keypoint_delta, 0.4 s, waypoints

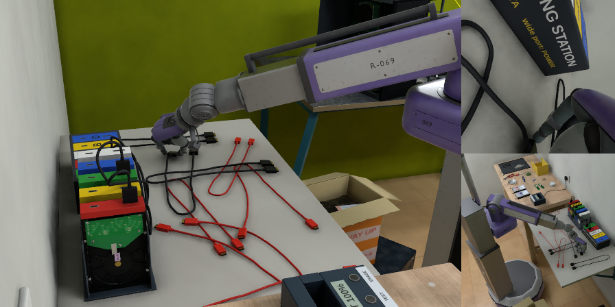R -140 586 1233, 11 84 53, -98 2 18, 11, tips 15 27 122, 15 69 123, 7 36 87, -8 31 78, -18 32 71. Base. Camera 604, 1 43 90, 100 -2 0

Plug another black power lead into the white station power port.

R500506500505500498496501500t500500500i500500500m500500500r499500500l500500501 B500500500
